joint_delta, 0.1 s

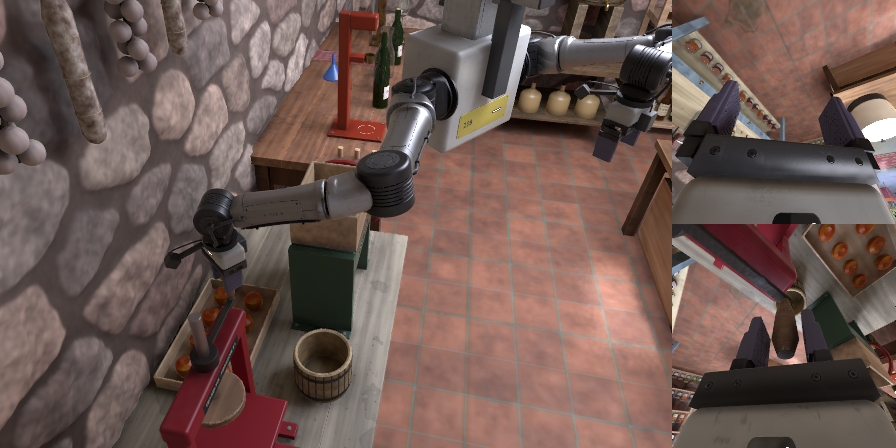R joints 97 50 97 85 84 78 -43, 61 -792 1196, 0 0 -100, -100 1 0, 39. L joints 108 12 -85 95 109 -97 86, 447 -37 1411, 0 0 -100, 0 100 0, 94. Torso joints 554. Base. Camera 800 -1118 1982, -59 50 -64, 64 77 1

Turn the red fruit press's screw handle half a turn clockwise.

R500500500500500500500495 B500500500
